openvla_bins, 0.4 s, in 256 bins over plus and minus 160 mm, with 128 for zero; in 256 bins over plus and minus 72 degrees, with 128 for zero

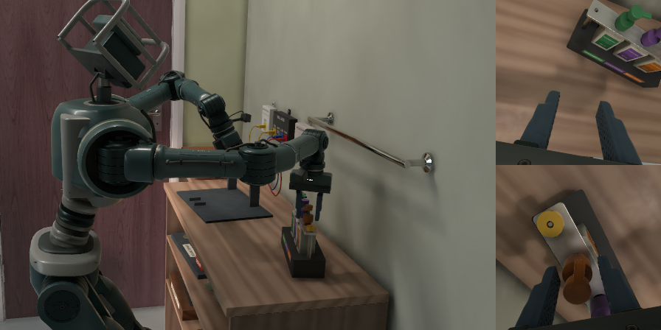R 166 138 1659, -6 97 24, -98 -10 18, 41. L -15 14 1789, 42 89 19, 27 8 -96, 40. Base. Camera 689, 5 -97 -24

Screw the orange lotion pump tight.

128 126 127 130 63 112 145 128 128 128 128 128 128 92 128 128 128
